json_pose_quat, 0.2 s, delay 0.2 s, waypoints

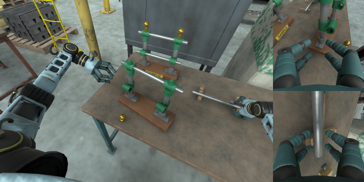R 708 -322 32, 64 -3 -77, 76 -5 64, 31, tips 19 -23 131, 19 23 131, -19 24 131, -19 -23 131. L 536 358 157, 14 -86 -49, -99 -16 0, 32, tips 18 24 131, 19 -24 131, -19 -24 131, -19 24 131. Base. Camera 127 32 610, 61 26 -75, 40 -92 0
{"right": {"position": [0.708, -0.322, 0.032], "rotation": [0.247, 0.685, 0.643, 0.236], "gripper": 0.031, "thumb": [0.019, -0.023, 0.131], "index": [0.019, 0.023, 0.131], "middle": [-0.019, 0.024, 0.131], "ring": [-0.019, -0.023, 0.131]}, "left": {"position": [0.536, 0.358, 0.157], "rotation": [0.326, 0.657, -0.562, 0.383], "gripper": 0.032, "thumb": [0.018, 0.024, 0.131], "index": [0.019, -0.024, 0.131], "middle": [-0.019, -0.024, 0.131], "ring": [-0.019, 0.024, 0.131]}, "base": [0.000, 0.000, 0.000]}

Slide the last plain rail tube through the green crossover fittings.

{"right": {"position": [0.709, -0.322, 0.031], "rotation": [0.247, 0.685, 0.644, 0.233], "thumb": [0.019, -0.024, 0.131]}, "left": {"position": [0.535, 0.357, 0.157], "index": [0.019, -0.023, 0.131], "middle": [-0.019, -0.024, 0.130]}}
